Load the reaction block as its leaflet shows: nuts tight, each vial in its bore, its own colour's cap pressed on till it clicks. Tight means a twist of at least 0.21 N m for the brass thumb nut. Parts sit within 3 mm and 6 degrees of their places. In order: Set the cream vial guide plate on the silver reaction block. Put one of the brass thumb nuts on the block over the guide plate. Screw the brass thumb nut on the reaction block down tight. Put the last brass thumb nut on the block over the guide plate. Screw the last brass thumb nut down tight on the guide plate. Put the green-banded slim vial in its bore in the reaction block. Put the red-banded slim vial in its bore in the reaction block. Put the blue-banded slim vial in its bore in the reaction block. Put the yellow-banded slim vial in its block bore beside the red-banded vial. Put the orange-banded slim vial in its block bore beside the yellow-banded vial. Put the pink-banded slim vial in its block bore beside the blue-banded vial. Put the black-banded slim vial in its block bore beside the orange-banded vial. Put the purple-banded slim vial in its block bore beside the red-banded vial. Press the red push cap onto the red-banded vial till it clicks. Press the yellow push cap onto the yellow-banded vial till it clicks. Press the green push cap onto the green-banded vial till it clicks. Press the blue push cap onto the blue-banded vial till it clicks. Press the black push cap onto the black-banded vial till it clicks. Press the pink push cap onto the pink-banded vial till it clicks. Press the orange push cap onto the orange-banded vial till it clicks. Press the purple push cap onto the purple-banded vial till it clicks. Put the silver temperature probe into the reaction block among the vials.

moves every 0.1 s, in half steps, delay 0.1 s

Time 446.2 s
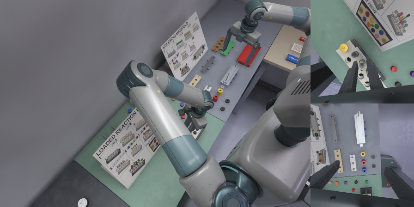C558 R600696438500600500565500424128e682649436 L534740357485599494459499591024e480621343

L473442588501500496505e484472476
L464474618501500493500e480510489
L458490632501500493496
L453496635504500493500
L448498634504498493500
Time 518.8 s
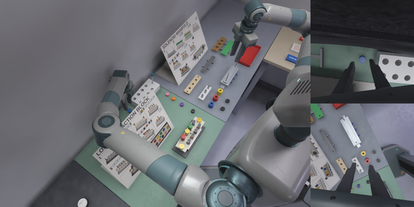C558 R600696438500600500531500405036e681652436 L454762404501600500536500593041e453669322

hold
hold
hold
hold
L499514499
L497530500
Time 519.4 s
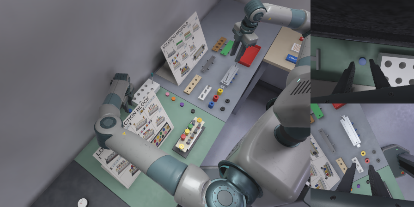C558 R600696437500600500531500405036e681652436 L454764404500600500535499594041e453671322

L497542500
L497542500
L499530499
L501516499
hold
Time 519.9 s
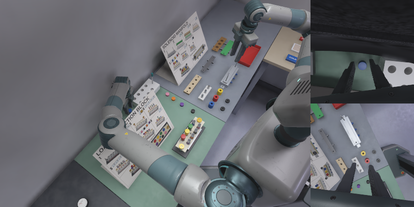C558 R599696437500600500531500405036e681652436 L453771405501600500535500594041e455675324

hold
hold
L500498497500502500460
hold
hold
hold
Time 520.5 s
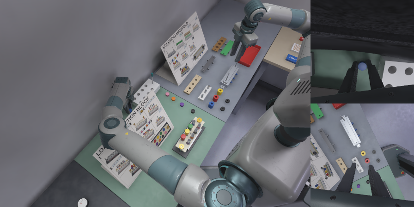C558 R600696437500600500531500405036e681652436 L453772405500600500536500593024e456675324

L501494496
L501468496e497478506
L500436497
L504402501500498500500
L514384511500496500500
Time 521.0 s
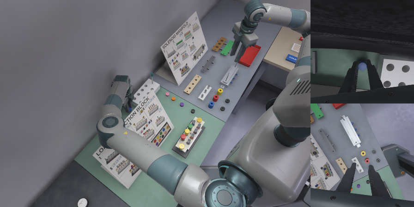C558 R599696437500600500531500405036e681652436 L454765405500600500536500593024e454670323

L540400536500490500500
L567430563500484500500
L592460583500480500500
L603472595499476501500
L613476587500474500500
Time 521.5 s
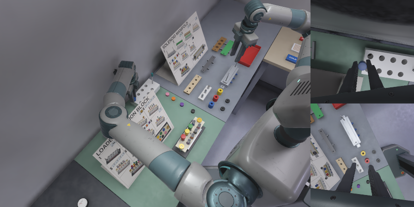C558 R600696438500600500531500405036e681652436 L466751417500600500527500596024e461663333

L621476573500472500500
R500496494 L631474543501470501500
L635474514501468501500
L633474475503468500500
L626476444501468499500
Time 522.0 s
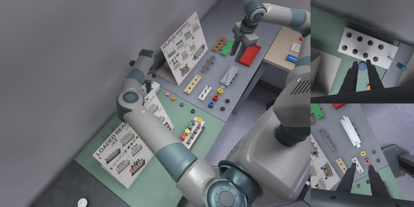C558 R600696437500600500531500405036e681652437 L490747425499600500506500600024e472660343

L616476418500470497500e476466482
L606478399500472497500
L600478388499474499500
L597480383497476497500
L596480381497476497500
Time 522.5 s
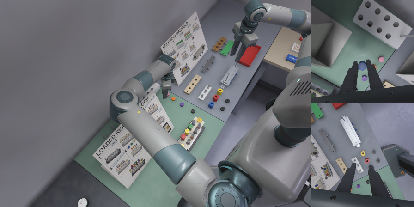C558 R600696437500600500531500405036e681653437 L511743408499600501488498599024e466653339

L596482381497476497500
L594480383499476499500
L594480383499476499500
L594480383499476499500
L593482384499476499500
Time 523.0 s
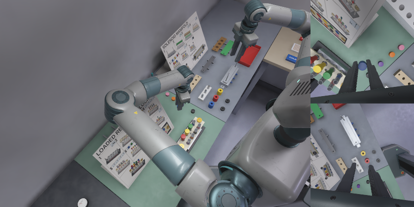C558 R600696437500600500531500405036e681653437 L530739386499600501472499596024e464649337

L589482391499478499500e516486515
L578484403499480499500e519488518
L554488433499486499500
hold
L512498481
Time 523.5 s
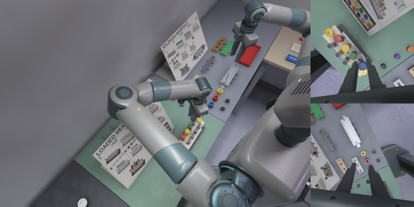C558 R600696437500600500531500405036e681652437 L543737370500600501460499592024e467647339

L503498491
hold
hold
L506514500
L510528501
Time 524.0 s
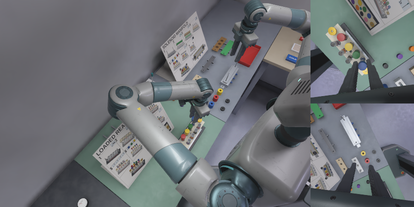C558 R600696437500600500531500405036e681652437 L544737370500600500460500592024e468647340

L510538501
L506536500
L503532500
L500528497
L500526497
